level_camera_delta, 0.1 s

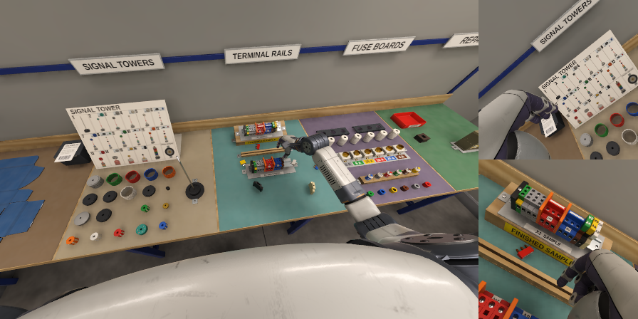R 205 621 490, -20 98 3, -17 -6 98, 38, tips 14 11 124, 15 84 125, 7 44 74, -10 40 66, -21 39 59. L -549 181 177, 0 100 0, 15 0 -99, 96, tips 15 12 123, 21 -106 124, 4 -106 125, -13 -107 122, -28 -104 102. Base. Head -9 54. Camera 703, 0 81 58, 100 0 0

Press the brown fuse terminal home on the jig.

R487487483502491499499t501500500i500500500m500500500r500501500l500500500 L500500501 B500500500 E501500
